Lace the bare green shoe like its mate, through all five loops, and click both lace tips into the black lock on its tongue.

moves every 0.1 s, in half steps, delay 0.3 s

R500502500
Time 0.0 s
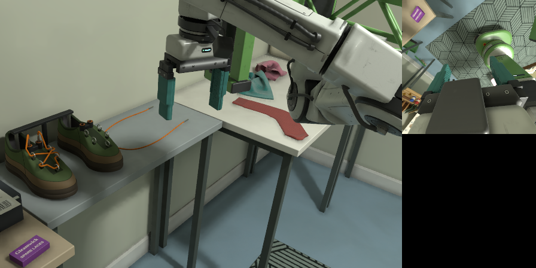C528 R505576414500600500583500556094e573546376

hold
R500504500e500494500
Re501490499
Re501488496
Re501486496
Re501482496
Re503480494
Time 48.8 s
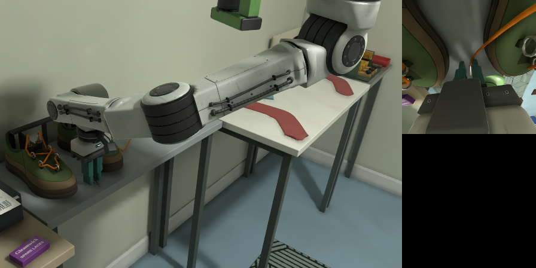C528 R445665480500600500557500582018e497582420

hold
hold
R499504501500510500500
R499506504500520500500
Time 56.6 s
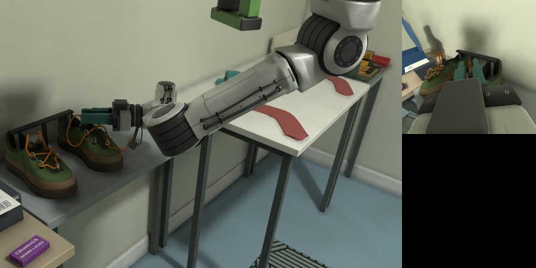C528 R432632511402500480480500598020e498602444

R506476469504532436500e511444387
R500472466502538429500e531460387
R498472467500538429500e539482409
R498476470497534429500e521482450
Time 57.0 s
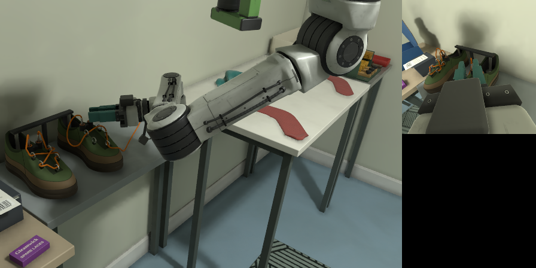C528 R437630510402517488488501599020e499599434

R503482477491528427500e486456483
R511488486487518422500e456434519
R523498500485506415500e438432557
R533506518487492414504
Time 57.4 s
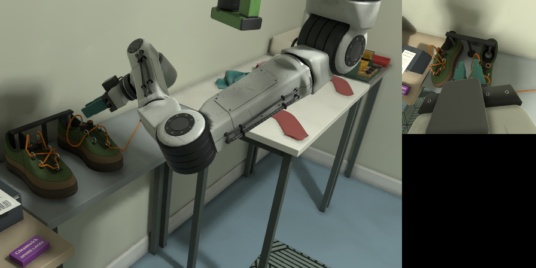C528 R437625503423564510514501599020e505594416

R538514538488478424500
R540522559494462443500
R537532585500446469500
R533538603501432487500e485518592
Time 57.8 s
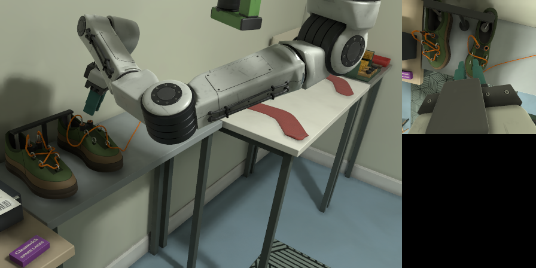C528 R441624502473596506519500598020e494582426

R532540613500426497500e491516592
R532540616500424500500e496518595
R533540617501424501500e502518600
R532540616501424501500
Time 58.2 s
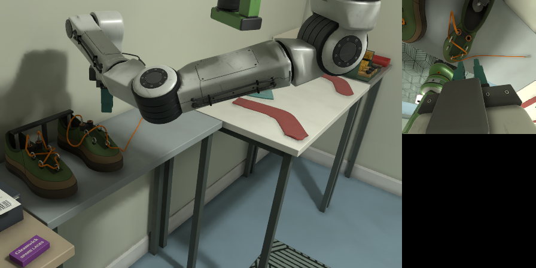C528 R449629519500600500482500598024e489584447

R533540614500424500500
R532540613500424500500
R532538613501426501500
R529540607501430501500
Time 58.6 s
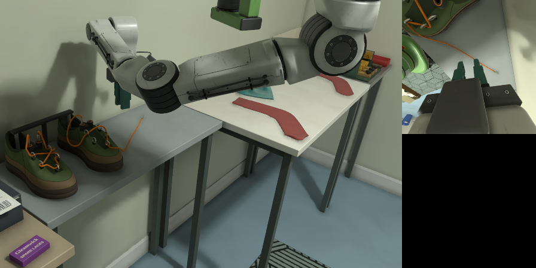C528 R456637544500600500433500574024e489588468

R525544597501436501500e529488593
R520550576501450501500
R512556545500470503500
R503558520501486501500
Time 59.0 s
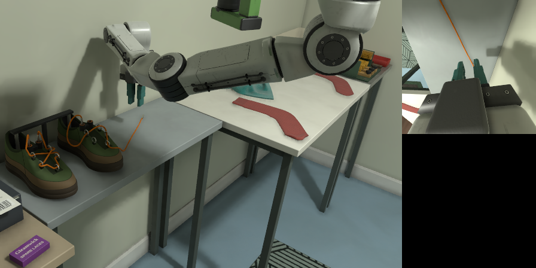C528 R463646567501600500404501529024e495590491

R497544506
R497526500
R500512500
hold
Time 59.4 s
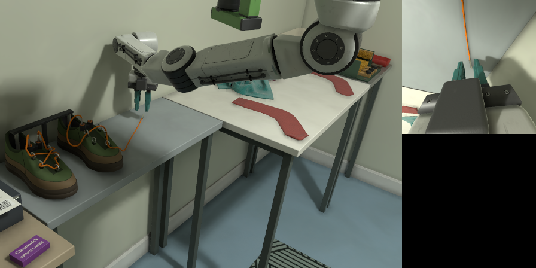C528 R466657578500600499400500504024e501590504

hold
hold
R500506500
R500512500
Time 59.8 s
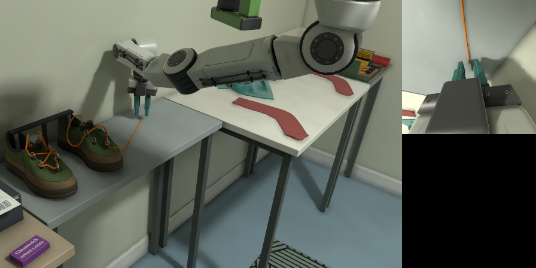C528 R466660578500600500400500504024e501591504

R500520500
R500526500
R500524500
R499516501500500500476
hold
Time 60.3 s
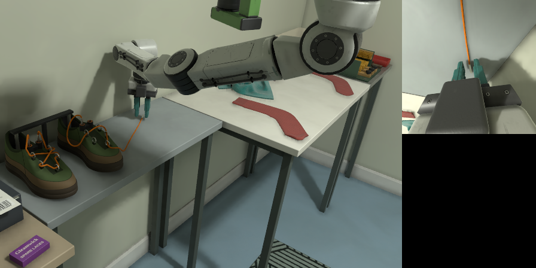C528 R466662578500600500400500504024e502592505

hold
R500502500
hold
hold
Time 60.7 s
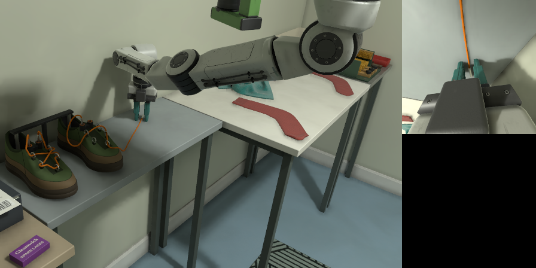C528 R466666578500600500400500504024e503592506

hold
hold
R500500500
R501492499
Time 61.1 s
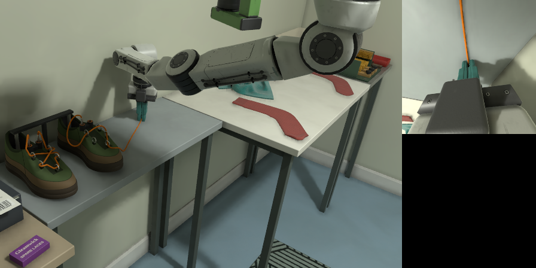C528 R466666578500600500400500504005e503592506

R503480494500502500500
R510464473500512503500
R520452449501522504500
R531452423503532503500e468526387
R538456408501538504500e473524380
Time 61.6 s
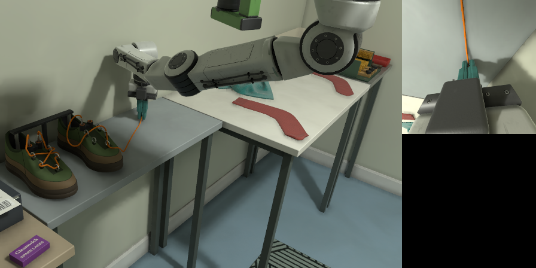C528 R466662577500600500400500505005e502592504

R542458395500544506500e482522376
R545456389500548506500e490516377
R535454385500542506500e497508378
R519460384501534507500e502502381
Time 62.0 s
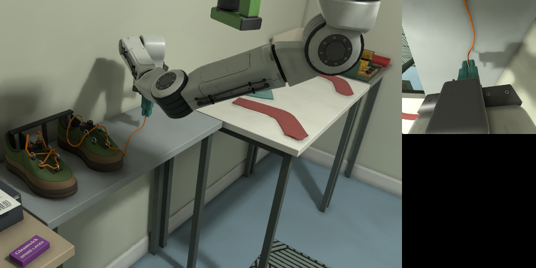C528 R473652561495600503404495529005e496598482

R494464381503522508500e508496381
R473470380503512508500e516494381
R457474381506504508500e524492388
R451478384506502508500e531490392
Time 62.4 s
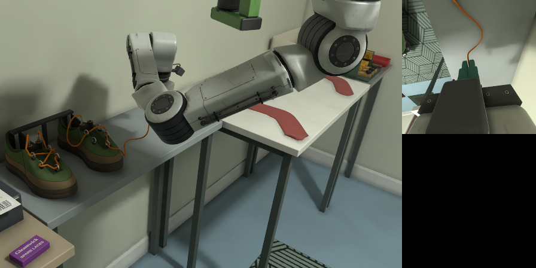C528 R478642537491599507417488554005e496601456

R444482386506500511500e538490399
R437486390507500513500e542492406
R429492393509500514500e545494415
R423496399509500514500e545496429
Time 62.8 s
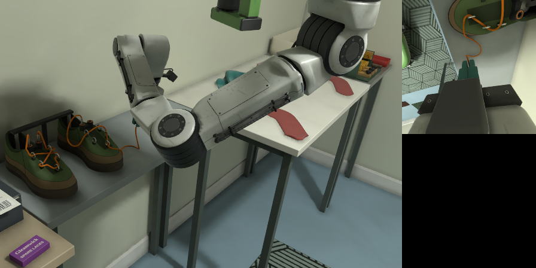C528 R469636512484598512420481557005e501601432

R418498416509500511500e529492453
R415504438506498508500e508488477
R419512468503498506500e489486503
R429520495e476488521
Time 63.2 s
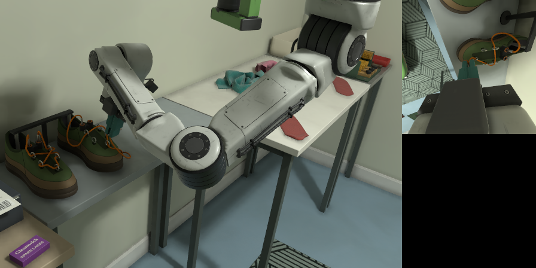C528 R454634491475595518422469555005e511600414

R449530514e475494528
R472538526
R490536530
R499532527
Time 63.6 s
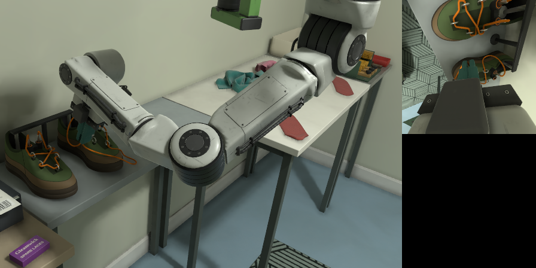C528 R437637485472594520423466554005e510598413

R503524520
R504516513
hold
R501502504
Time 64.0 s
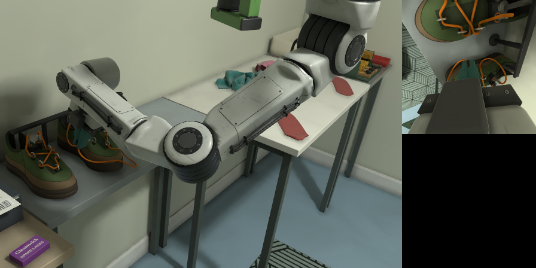C528 R435644490472594520423466554005e508600418

hold
R500502500
hold
hold
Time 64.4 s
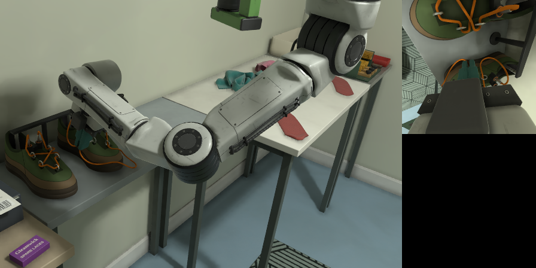C528 R436645492472594520423466554005e508601419

R506502506
R511502514
R516504521
R514506523500502500500
R513506518
R510504513500500500510
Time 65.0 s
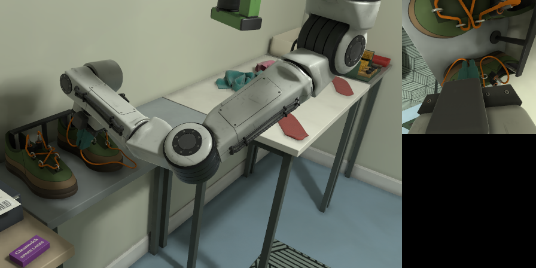C528 R437645493472594520423466554005e508602420

hold
hold
R500502500
hold
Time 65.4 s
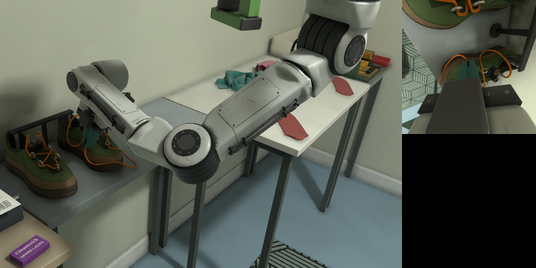C528 R439646497472594520423466554005e508603421

hold
R500500500
R503492497e496488493
R507484496e494484489
R508478494
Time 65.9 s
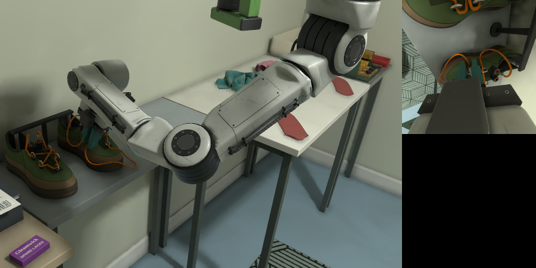C528 R439646497472594520423466554015e508603421

R510478499
R516484513
R521494527
R523502534
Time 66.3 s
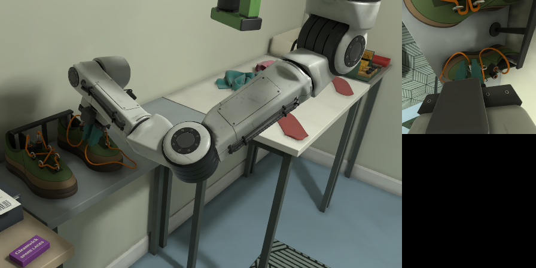C528 R441643496472594520423466554015e507601420

R520508531
R510516521
R499526513
R492530506e499502507
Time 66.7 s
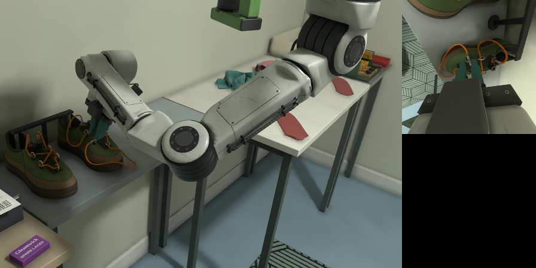C528 R444641501472594520423466554015e506601421

R492528503e499500504
R494518500
hold
hold
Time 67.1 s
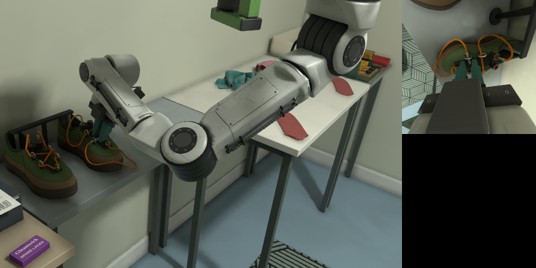C528 R445645504472594520423466554015e506603424

hold
R500500500500500500485
hold
hold
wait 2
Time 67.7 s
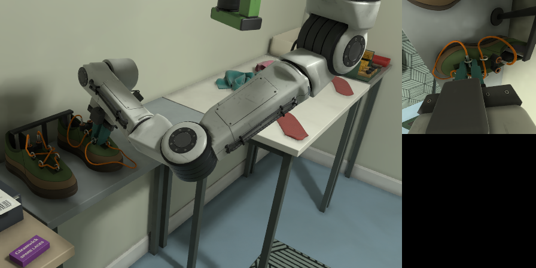C528 R444647504472594520423466554015e507604424

hold
hold
hold
hold
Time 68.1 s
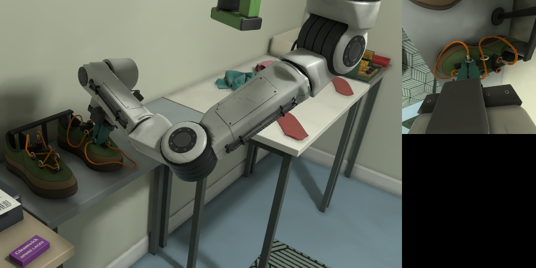C528 R445647504473594519423467554007e506603424

hold
hold
hold
hold
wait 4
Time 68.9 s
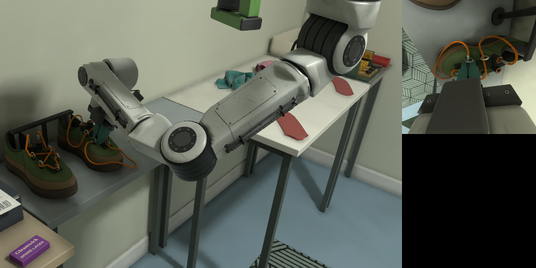C528 R445647504473594519423467554007e506603424

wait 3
R499500504
R501498507
R506494511
R514488517
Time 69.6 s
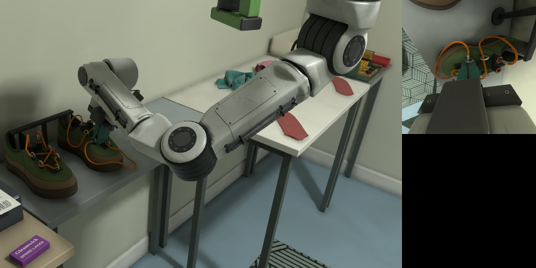C528 R445647504473594519423467554007e506603424

R518478521503500500500
R518472518500496497500
R514466531497490492500
R514466556497484483500
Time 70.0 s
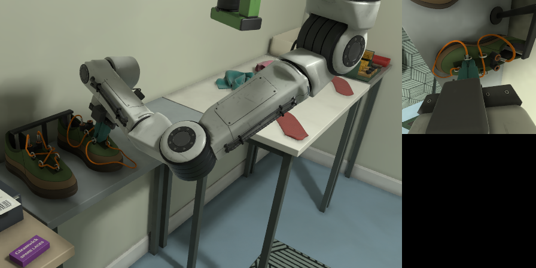C528 R446646506472594520423466554005e506603425

R510480575493478479500e444462585
R513506592490478476500e447466605
R519528606487482476500e458476622
R526548613486486477500e474486634
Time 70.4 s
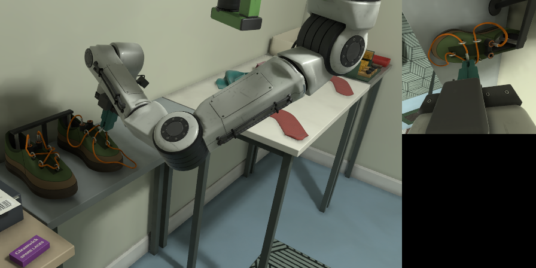C528 R449639513477596516418472549005e501600431

R534558613487494482500e488490629
R544558606491500486500e501496613
R554556599496506493500e510504595
R561554594499510499500
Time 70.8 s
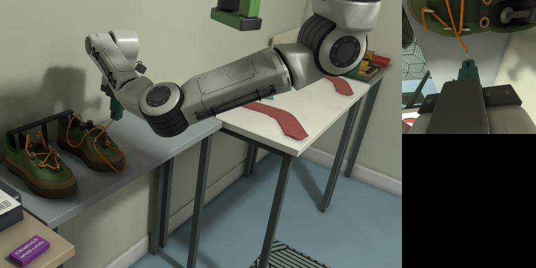C528 R453644534493600505408492539005e492595457

R563552587500512500500
R560546582500512500500
R550540569501510499500
R537532551501508501500
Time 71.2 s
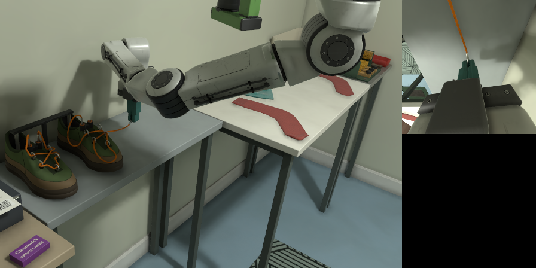C528 R464655556500600500409500542005e494596479

R520522531501504501500
R510514518
R504510510501500499513
hold
